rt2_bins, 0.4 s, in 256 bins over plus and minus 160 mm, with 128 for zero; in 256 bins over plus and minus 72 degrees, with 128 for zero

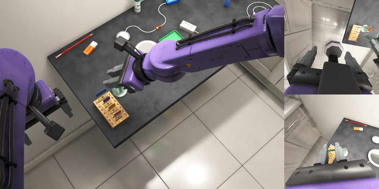R 618 -41 192, 57 44 -70, 61 -79 0, 24. L 566 157 281, 0 0 -100, 0 -100 0, 94. Camera 285 109 830, 34 -27 -90, -62 -79 0

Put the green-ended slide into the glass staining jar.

0 139 117 127 127 129 156 200 128 128 128 128 128 128 0
